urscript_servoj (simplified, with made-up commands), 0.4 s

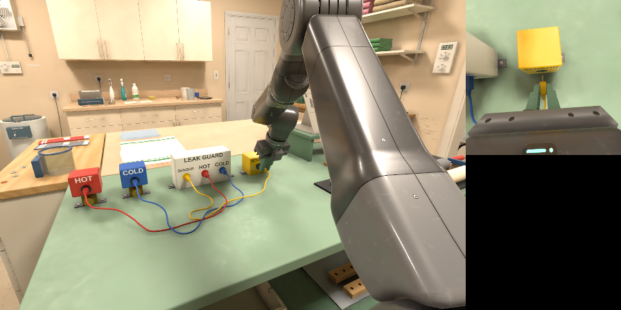R joints 3 56 59 12 42 -24, 778 -72 924, 41 11 -90, 25 -97 -1, 13. Torso joints 471. Camera -8 189 1260, 93 -17 -33, -18 -98 0
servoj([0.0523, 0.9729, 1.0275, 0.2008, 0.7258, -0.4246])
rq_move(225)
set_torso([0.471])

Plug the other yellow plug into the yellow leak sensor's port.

servoj([0.0462, 0.9979, 0.9758, 0.1916, 0.7507, -0.4091])
rq_move(255)
